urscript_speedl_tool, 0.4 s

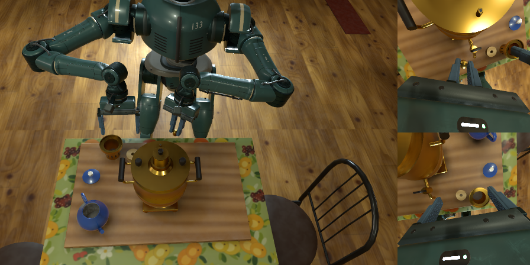R -184 938 722, 4 95 -32, -99 0 -12, 106. L 5 923 723, -16 95 -26, -88 -2 47, 17. Base. Camera 1152, 7 79 61, 100 -9 0

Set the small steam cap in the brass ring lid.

speedl(in_tool([-0.130, 0.096, 0.139, -0.05, -0.03, 0.15]), a=5) # right
rq_move(10) # right
speedl(in_tool([0.165, 0.010, -0.090, 0.02, -0.01, -0.08]), a=5) # left
rq_move(255) # left
set_base([0.000, 0.000, 0.000])
